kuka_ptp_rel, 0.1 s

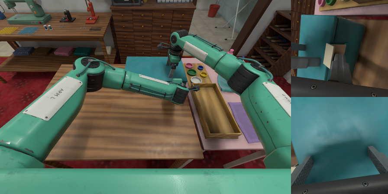R joints 77 19 -77 54 80 -86 -58, 765 -152 113, 0 11 -99, 100 2 0, 110. L joints 81 -5 -110 82 24 -71 18, 648 -177 90, 81 -14 -57, -58 -1 -82, 0. Torso joints 631. Base. Head 0 52. Camera 125 1 636, 62 0 -78, 0 -100 0

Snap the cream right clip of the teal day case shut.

R: GRIP(110.0)
L: GRIP(0.3)
